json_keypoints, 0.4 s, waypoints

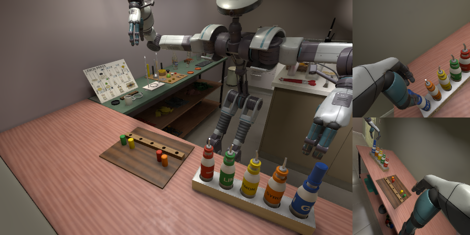R 539 -363 516, 0 0 -100, 74 68 0, 119, tips 21 -14 152, 30 130 154, 6 130 155. L 574 608 318, 4 -1 -100, -99 -15 -4, 39, tips 22 -28 153, 34 -87 155, 9 -88 154. Base. Camera 1130 661 677, -55 -66 -52, -75 66 -4
{"right": {"points": [538.7, -363.0, 636.1, 487.5, -410.0, 516.2, 590.0, -316.1, 516.1], "thumb": [21.3, -13.6, 151.9], "index": [29.9, 129.6, 153.6], "middle": [5.8, 130.3, 154.5]}, "left": {"points": [569.2, 609.5, 437.8, 545.4, 604.1, 316.7, 603.5, 612.9, 319.1], "thumb": [21.6, -28.3, 153.1], "index": [33.7, -87.5, 154.7], "middle": [9.0, -87.6, 154.5]}, "base": [0.0, 0.0, 0.000]}

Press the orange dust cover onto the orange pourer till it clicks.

{"right": {"points": [538.5, -363.6, 636.1, 487.3, -410.5, 516.1, 589.7, -316.6, 516.1], "thumb": [21.2, -13.5, 151.9], "index": [30.0, 129.5, 153.6]}, "left": {"points": [551.0, 510.6, 422.7, 525.1, 507.4, 301.9, 583.6, 512.2, 303.5], "thumb": [21.4, -28.0, 153.2], "index": [33.8, -88.1, 154.7], "middle": [9.0, -88.3, 154.5]}, "base": [0.1, 0.0, 0.000]}
